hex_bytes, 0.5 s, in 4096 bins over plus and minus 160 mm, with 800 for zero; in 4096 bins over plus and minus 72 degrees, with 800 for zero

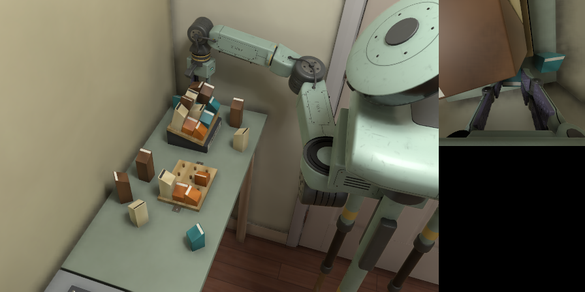R -49 851 1157, 0 100 0, -85 0 52, 36. Base. Camera 932, 1 69 72, 100 -2 0

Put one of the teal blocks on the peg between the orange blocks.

7A156D31E7FA7FE7DAFFB800800800
